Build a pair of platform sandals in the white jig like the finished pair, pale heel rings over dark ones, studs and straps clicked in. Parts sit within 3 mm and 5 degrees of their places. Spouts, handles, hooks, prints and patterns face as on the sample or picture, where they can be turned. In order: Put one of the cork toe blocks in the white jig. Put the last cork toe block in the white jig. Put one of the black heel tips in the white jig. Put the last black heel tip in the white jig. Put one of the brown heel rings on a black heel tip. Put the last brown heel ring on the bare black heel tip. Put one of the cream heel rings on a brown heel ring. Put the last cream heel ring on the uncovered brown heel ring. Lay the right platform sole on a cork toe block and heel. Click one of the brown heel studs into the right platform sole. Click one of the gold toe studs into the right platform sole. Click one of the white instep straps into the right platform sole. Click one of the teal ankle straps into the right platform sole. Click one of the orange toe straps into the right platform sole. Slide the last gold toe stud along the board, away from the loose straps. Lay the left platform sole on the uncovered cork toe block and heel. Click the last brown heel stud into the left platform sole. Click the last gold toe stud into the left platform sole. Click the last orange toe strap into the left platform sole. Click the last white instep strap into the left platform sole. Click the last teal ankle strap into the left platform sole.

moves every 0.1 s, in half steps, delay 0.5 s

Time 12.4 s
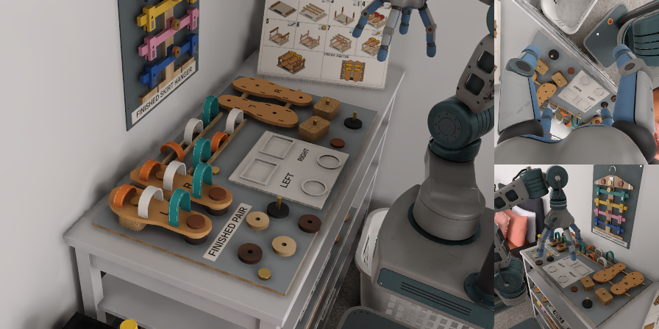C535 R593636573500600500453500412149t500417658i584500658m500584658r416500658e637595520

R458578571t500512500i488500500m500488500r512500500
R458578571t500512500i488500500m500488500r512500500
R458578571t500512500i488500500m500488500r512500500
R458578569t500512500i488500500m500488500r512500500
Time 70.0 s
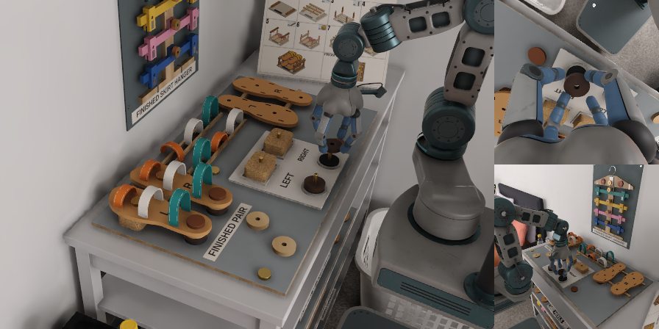C535 R564692549500600500438500422062t500459658i533500663m500540657r468500663e625594529

hold
R500500500
hold
hold
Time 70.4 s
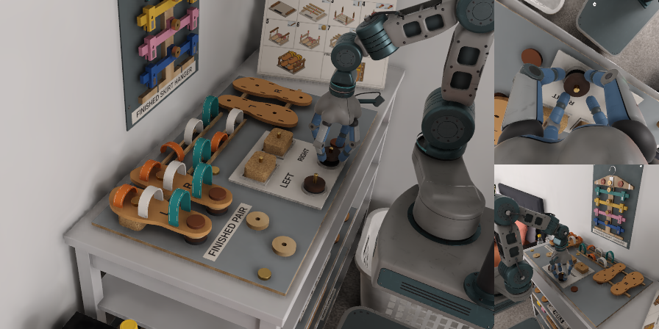C535 R564699549500600500438500422062t500459658i533500663m500540657r468500663e621594530

Ri504500499r496500499
hold
Ri504500499
Ri504500499r496500499
Ri504500499r496500499
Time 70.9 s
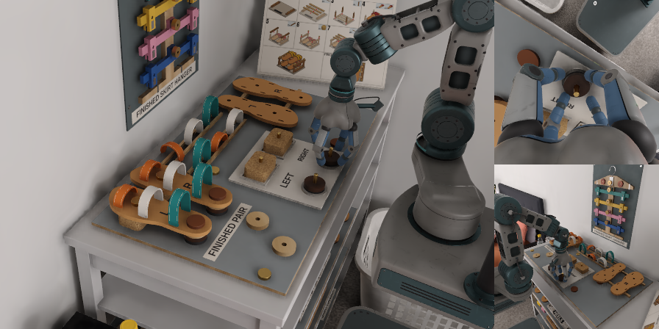C535 R564701549500600500438500422062t500459658i533500663m500540657r468500663e620594531

Ri504500499r496500499
Ri504500499r496500499
Ri504500499r496500499
Rr496500499
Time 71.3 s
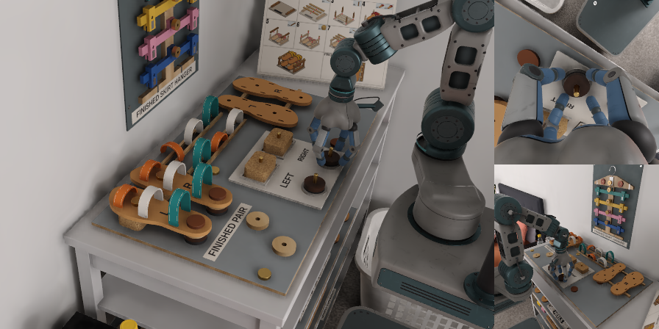C535 R564701549500600500438500422062t500459658i537500662m500540657r464500662e620594531

Ri502500499r496500499
Ri500500499r498500499
Ri499500499r500500499
R500498500i498500499r502500499
